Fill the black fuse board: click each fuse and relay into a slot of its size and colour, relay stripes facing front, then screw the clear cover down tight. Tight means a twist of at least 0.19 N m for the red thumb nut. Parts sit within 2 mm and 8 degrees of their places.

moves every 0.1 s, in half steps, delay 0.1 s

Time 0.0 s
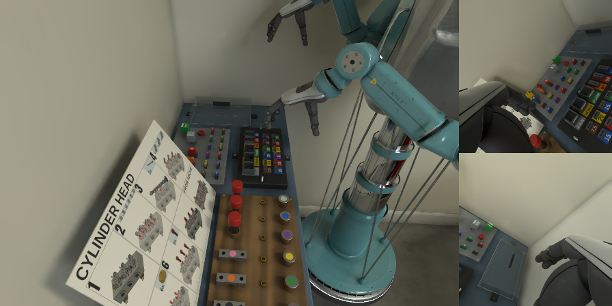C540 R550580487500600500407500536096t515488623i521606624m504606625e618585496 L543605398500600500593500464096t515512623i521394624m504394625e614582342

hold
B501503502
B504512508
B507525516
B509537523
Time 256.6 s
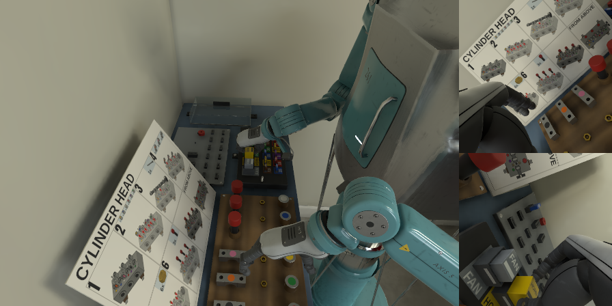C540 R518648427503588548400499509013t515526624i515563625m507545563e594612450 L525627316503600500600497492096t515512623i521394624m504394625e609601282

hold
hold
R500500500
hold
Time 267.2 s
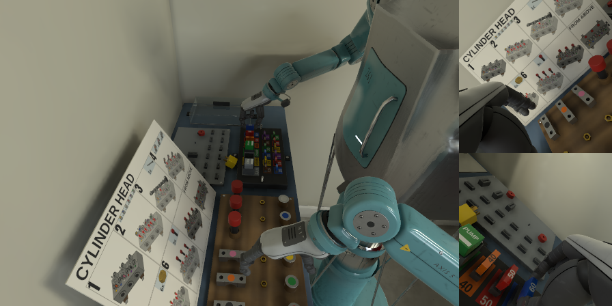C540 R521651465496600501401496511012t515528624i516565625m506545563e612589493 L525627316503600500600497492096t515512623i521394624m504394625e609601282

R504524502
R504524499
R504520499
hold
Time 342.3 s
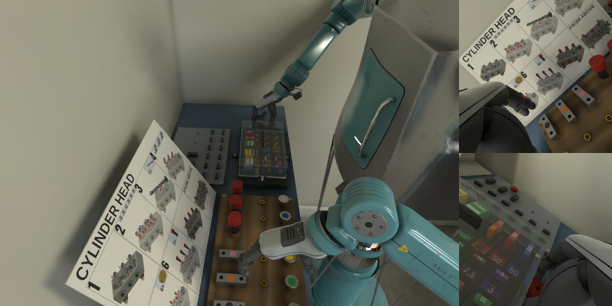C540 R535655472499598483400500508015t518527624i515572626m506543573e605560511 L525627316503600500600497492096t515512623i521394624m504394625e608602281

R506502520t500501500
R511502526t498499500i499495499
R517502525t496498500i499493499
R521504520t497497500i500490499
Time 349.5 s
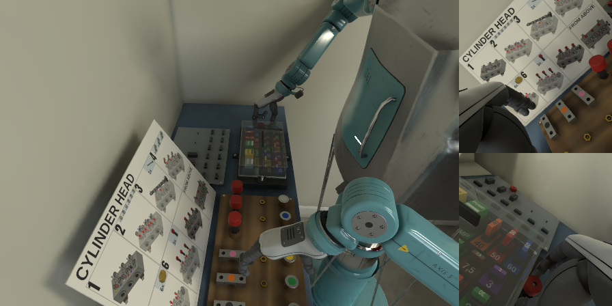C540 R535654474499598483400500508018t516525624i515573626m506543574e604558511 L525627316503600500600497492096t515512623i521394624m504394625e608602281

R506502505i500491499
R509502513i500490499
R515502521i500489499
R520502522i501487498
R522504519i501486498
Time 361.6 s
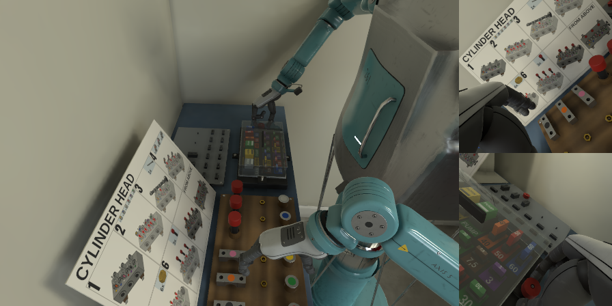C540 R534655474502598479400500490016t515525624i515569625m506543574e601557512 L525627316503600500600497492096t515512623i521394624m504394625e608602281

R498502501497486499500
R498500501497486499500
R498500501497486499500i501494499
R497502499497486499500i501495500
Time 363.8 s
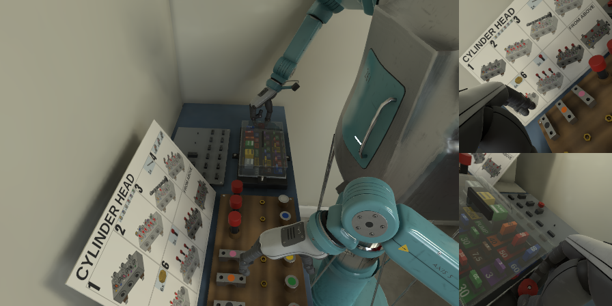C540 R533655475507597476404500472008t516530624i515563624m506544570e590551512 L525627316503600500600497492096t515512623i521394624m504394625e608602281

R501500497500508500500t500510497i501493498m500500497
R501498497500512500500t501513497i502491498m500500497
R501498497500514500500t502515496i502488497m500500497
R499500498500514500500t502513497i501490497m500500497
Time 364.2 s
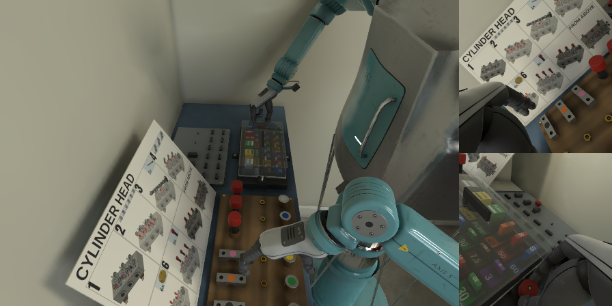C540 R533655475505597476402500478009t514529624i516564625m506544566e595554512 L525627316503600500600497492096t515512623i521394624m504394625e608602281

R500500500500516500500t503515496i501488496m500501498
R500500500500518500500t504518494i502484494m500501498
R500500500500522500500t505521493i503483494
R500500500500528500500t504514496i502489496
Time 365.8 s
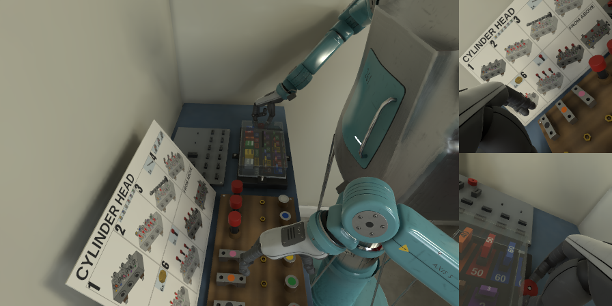C540 R533655475490597478409500541010t515529624i516564625m506545562e611567508 L525627316503600500600497492096t515512623i521394624m504394625e608602281

Rt503512497i501492497
Rt503510497i501494498
hold
Rt503512497i501492498
R497500499500492500500t502506499i501496499
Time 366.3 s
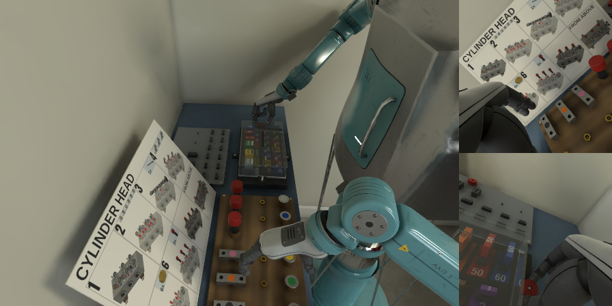C540 R533655475490597478409500541010t515529624i515564625m506545563e611567508 L525627316503600500600497492096t515512623i521394624m504394625e608602281

R497500499500476500500t500500501i500499500
R497498499500460500500t500499500i500501500
R497500499500446500500t500499500i500502500
R498500501500448500500t500499499i500502500
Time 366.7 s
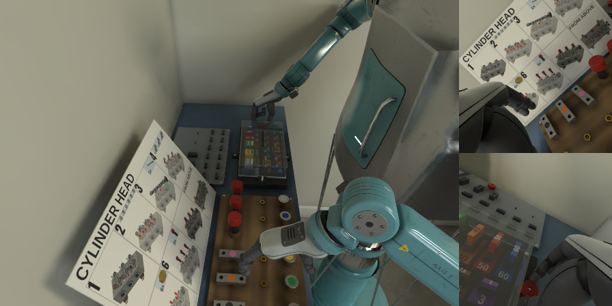C540 R533655475495597476402500521013t515527625i515565625m506545563e609564510 L525627316503600500600497492096t515512623i521394624m504394625e608602281

R499500503500462500500
R499500503500474500500
R500500500500478500500i500499500
R500500500500480500500
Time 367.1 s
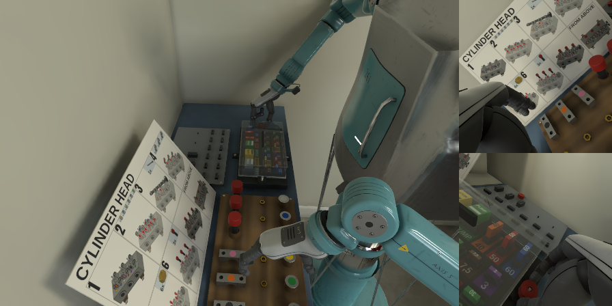C540 R533655475502597476400500492014t515526624i515567625m506545563e602558512 L525627316503600500600497492096t515512623i521394624m504394625e608602281

R499500498499480498500t500499500i500501500m500499505
R499502496499480498500m500498507
R499500498500484500500i500502500
R502500499500486500500m500500503
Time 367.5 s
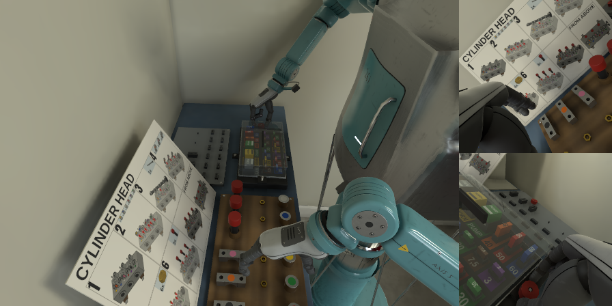C540 R532655474505597476402500479014t515526624i515568625m506543568e595554512 L525627316503600500600497492096t515512623i521394624m504394625e608602281

R501502497500486500500m500500502
R498500501500488500500m500500502
R501500502500488500500m500500502
R501500502502486499500m500500502
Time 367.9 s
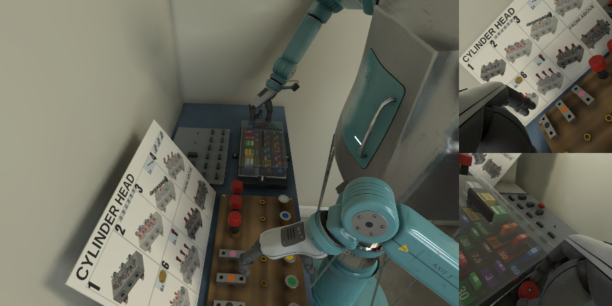C540 R532655475507597477405499469015t515525624i515568625m506543571e588550512 L525627316503600500600497492096t515512623i521394624m504394625e608602281

R501500502502486499500m500500502
R500500500500486500500m500500502
R502502499499488498500
Ri500500501m500501502
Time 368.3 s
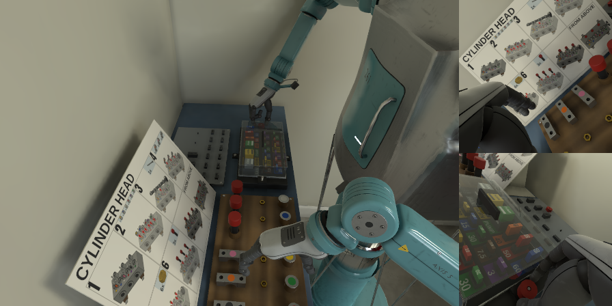C540 R532655475509597478408500460015t515525624i515568625m506542573e582547511 L525627316503600500600497492096t515512623i521394624m504394625e608602281

hold
Ri500501501
hold
Rt500504501i500494500
Ri500493499
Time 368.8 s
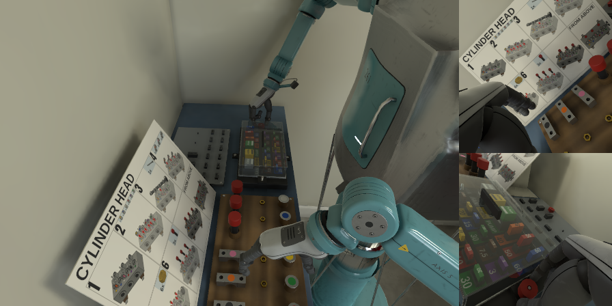C540 R533655475510597478408500460016t515525624i515569626m506543574e582547511 L525627316503600500600497492096t515512623i521394624m504394625e608602281

Rt500504500i501492499
Ri500498500
Rt501509498i502491498m500500499
Rt502517495i503482494m500500497
Rt502524491i504475490
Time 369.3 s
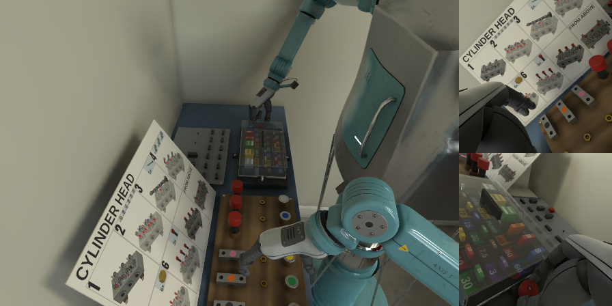C540 R533655475510597478409500460010t515529625i515564626m506543574e582547511 L525627316503600500600497492096t515512623i521394624m504394625e608602281

Rt502523492m500500497
R500498500t502523492m500500497
Rm500500497
R500500500500504500500m500500497
R501498497500514500500
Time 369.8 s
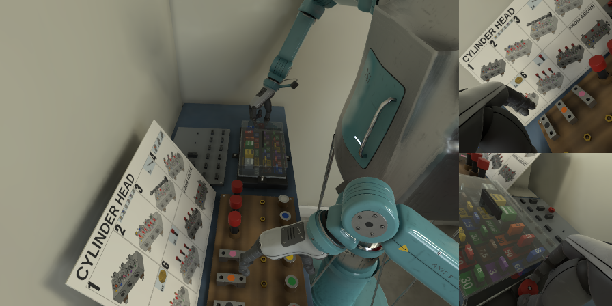C540 R533655475510597478409500460008t516530624i515563625m507544569e582547511 L525627316503600500600497492096t515512623i521394624m504394625e608602281

R501498497500520500500m500500497
R501500497500518500500
R500498500501514502500
R499498498500512500500t505523492i504477491m500500497
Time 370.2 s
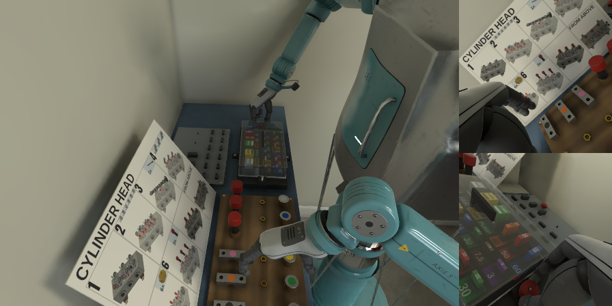C540 R533655474508597477404500471008t513530624i515563625m507544566e588550512 L525627316503600500600497492096t515512623i521394624m504394625e608602281

R501500497498512501500
R500498500498512501500
R500498500500514500500t506523492m500501499
R500498500501518502500
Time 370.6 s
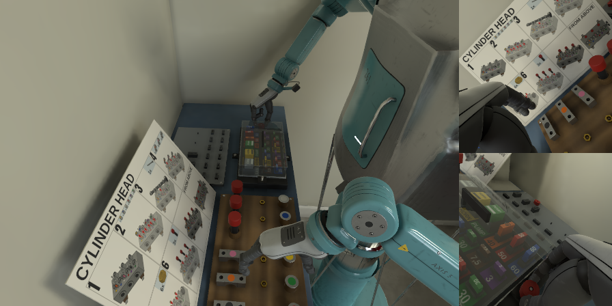C540 R533655474505597476402500480008t513530624i515563625m507544563e597555512 L525627316503600500600497492096t515512623i521394624m504394625e608602281

R500498500501520502500
R500498500500522500500
R500500500500528500500
R500500500500534500500
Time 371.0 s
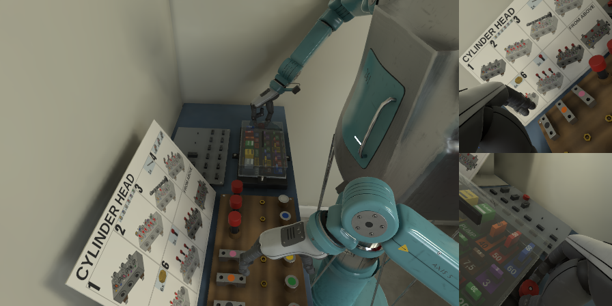C540 R533655475502597476400501495008t514530624i515563625m507545563e604560511 L525627316503600500600497492096t515512623i521394624m504394625e608602281

R500498500500536500500
R500498500501536502500
R502498499499536503500
R500498500499534503500
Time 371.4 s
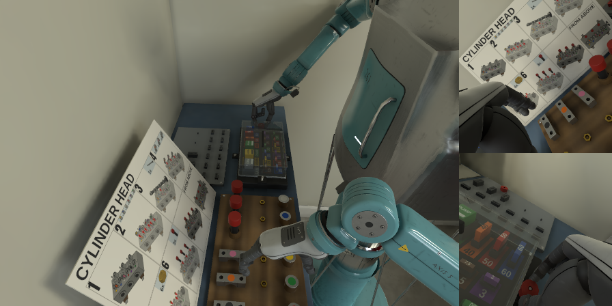C540 R533655475495597477402500521008t514530624i515563625m507545563e610565509 L525627316503600500600497492096t515512623i521394624m504394625e608602281

R500498500500530500500
R500498500500524500500
R500498500500514500500t506523492
hold
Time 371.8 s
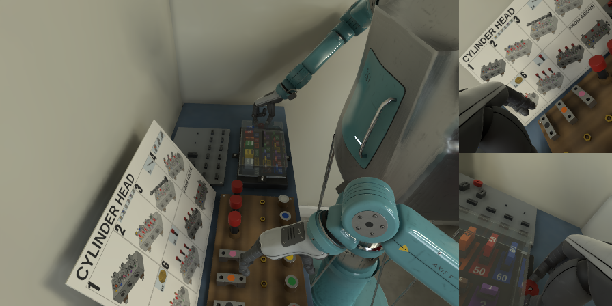C540 R533655475491597477408500539008t513530624i515563625m507545563e613569507 L525627316503600500600497492096t515512623i521394624m504394625e608602281

hold
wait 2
Rt508523492
hold
hold
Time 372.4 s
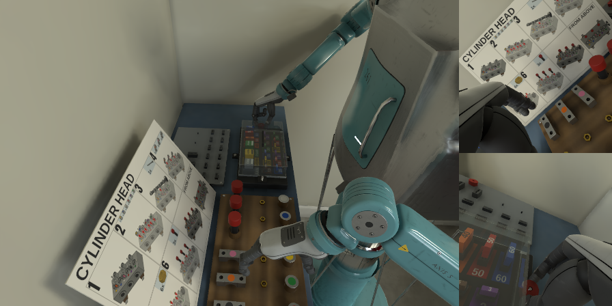C540 R533655475490597478409500541008t514530624i515563625m507545563e613569507 L525627316503600500600497492096t515512623i521394624m504394625e608602281

hold
Re518516488
Re535532476
Re542540469
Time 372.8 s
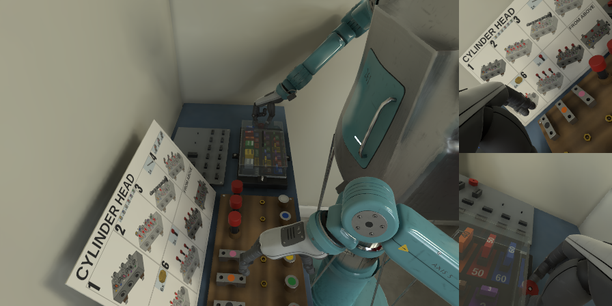C540 R533655475490597478409500541009t514530624i515563625m507545563e615570506 L525627316503600500600497492096t515512623i521394624m504394625e608602281

Re540544463
Re541544457
Re538546452
Re534548447
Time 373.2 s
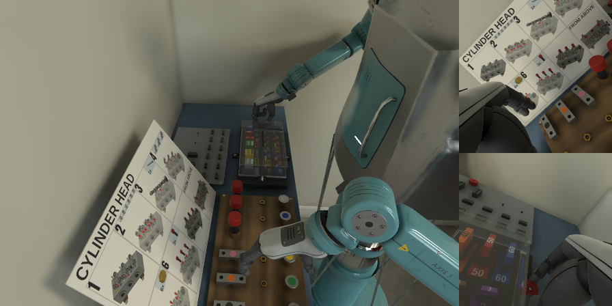C540 R533655475490597478409500541009t514530624i515563625m507545563e625582496 L525627316503600500600497492096t515512623i521394624m504394625e608601282

R498496501e531550442
Re527550438
Re521550432
R500496500501498502500t505517495i502484495e513540440
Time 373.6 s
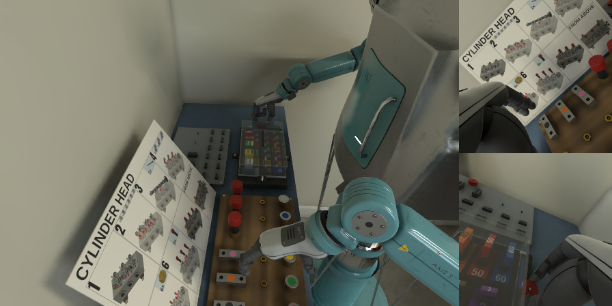C540 R533655475490597477409500541009t514530624i515563625m507545563e631592483 L525627316503600500600497492096t515512623i521394624m504394625e608602281

R498496501501486502500t502505499i501495499e501508487
R497498499500472500500t500499500i500501500
R497498499500458500500t500499500i500501500
R497498499500450500500t500499500i500502500
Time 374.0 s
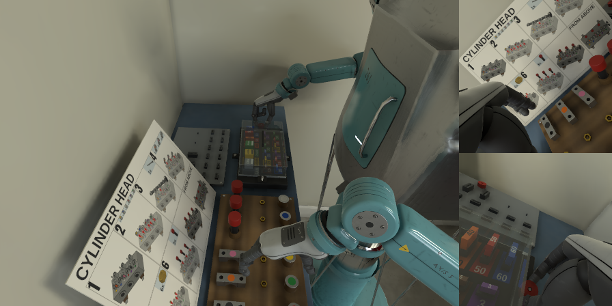C540 R533655475493597477404500527012t514527625i515564626m507545563e629588488 L525627316503600500600497492096t515512623i521394624m504394625e608601282

R499500498500448500500t500499500i500502500
R500502500499448498500t499497499i500504499
R499502503501448497500i500503500e425428564
R499500506502452499500i500502500
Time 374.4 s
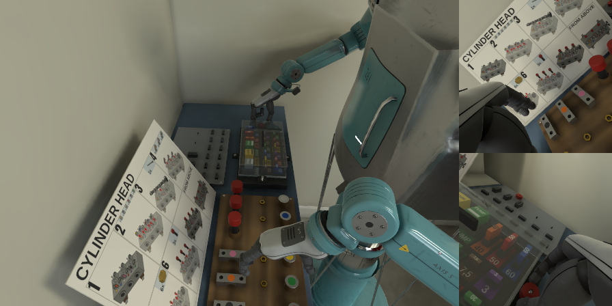C540 R532655474503597476401500489016t515525624i515567625m507545563e615573505 L525627316503600500600497492096t515512623i521394624m504394625e608602281

R499500503500470500500t500499500m500499503
Rt501501500m500499506
hold
Rm500500506
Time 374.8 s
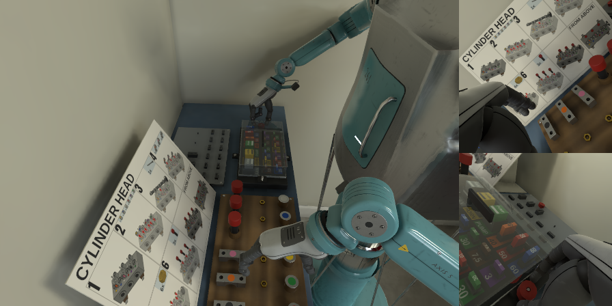C540 R532655475507597477404500471017t514524624i515568625m507543567e611570506 L525627316503600500600497492096t515512623i521394624m504394625e608602282

Rm500500502
Rm500500502
Rm499500502
R502502499
Rm500500502
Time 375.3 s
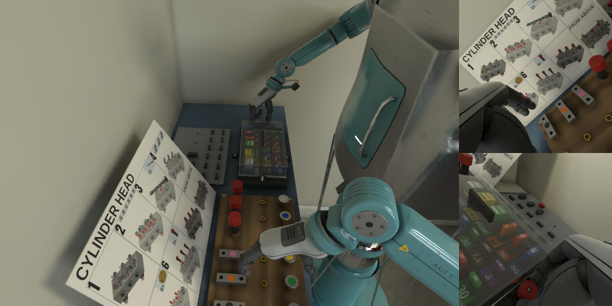C540 R532655475507597477404500471016t515524624i515569625m506543571e611570506 L525627316503600500600497492096t515512623i521394624m504394625e608602282

Rm500500502
Rm500500502
Rt500499501i500499500
Rt500504501i500495500
Rt500504500
Rt500506500i500494500
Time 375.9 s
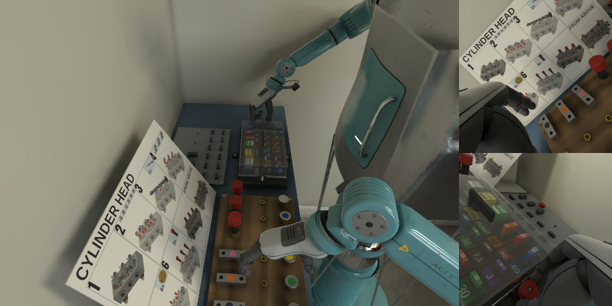C540 R533655475507597477404500471016t515524625i515568626m506543574e611571506 L525627316503600500600497492096t515512623i521394624m504394625e608602282

Rt500506500i500494500
Rt500502499i500497499
Rt501510497i502489497m500500499
Rt502519494i503481493m500500497
Rt502524492i504477491
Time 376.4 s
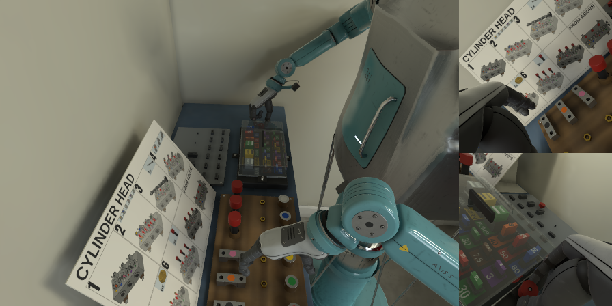C540 R533655474507597477404500471009t515529624i515563626m506543572e611571506 L525627316503600500600497492096t515512623i521394624m504394625e608602282

Rm500500497
Rt503524492i504477491m500500497
R500498500500506500500m500500497
R501498502500514500500m500500497
R501500502500522500500
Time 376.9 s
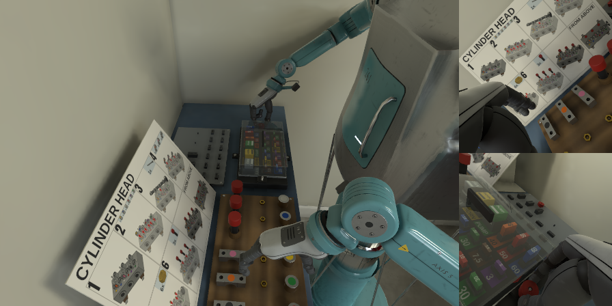C540 R533655474506597477403500476008t515530624i515563625m506543568e612570506 L525627316503600500600497492096t515512623i521394624m504394625e608602282

R501500502500526500500m500500497
R502498499500528500500
R500500500500530500500
R500500500500532500500m500501498
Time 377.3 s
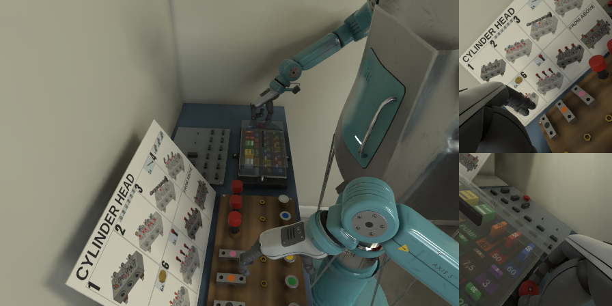C540 R533655474501597476400500496008t514530624i515562625m506543565e618575503 L525627316503600500600497492096t515512623i521394624m504394625e608602282

R501498502500532500500
R501498502500532500500
R501500502500530500500m500501498
R502500499501530502500
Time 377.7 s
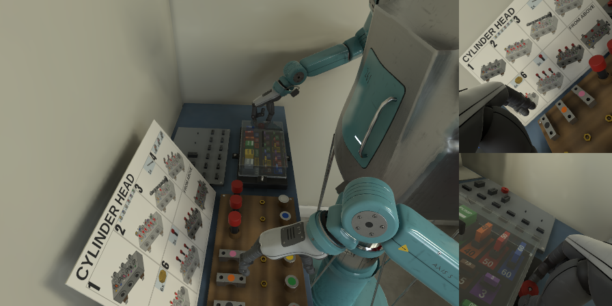C540 R533655475496597476402500519009t514530624i515562625m506545564e626585493 L525627316503600500600497492096t515512623i521394624m504394625e608602281

R502500499500530500500
R501498502500528500500
R501498502500524500500
R500500500500516500500
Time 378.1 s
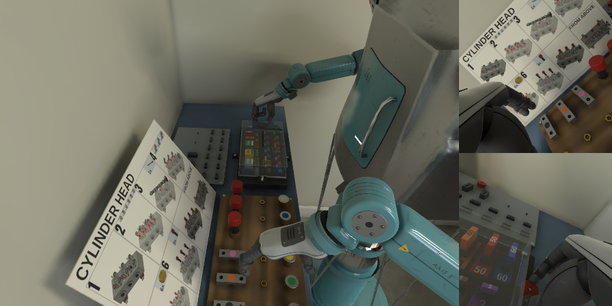C540 R533655475491597477407500537009t514530624i515562625m506545562e630591484 L525627316503600500600497492096t515512623i521394624m504394625e608602282

hold
hold
hold
R500498500502498499500t505523492i504478492
